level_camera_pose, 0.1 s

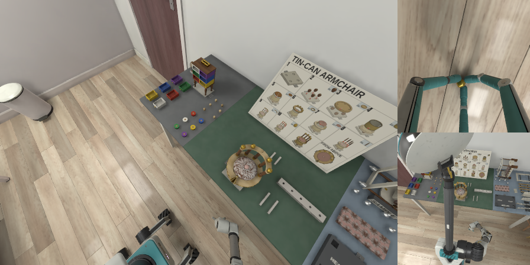R 154 1437 -133, 0 100 0, -89 0 -46, 10, tips 0 -12 199, 6 4 197, -13 8 199. Base. Camera 1453, -1 89 45, 100 1 0
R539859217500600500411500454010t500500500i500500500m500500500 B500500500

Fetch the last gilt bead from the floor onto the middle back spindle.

R538855217500600500411500454000t500504499i499499499m505494498
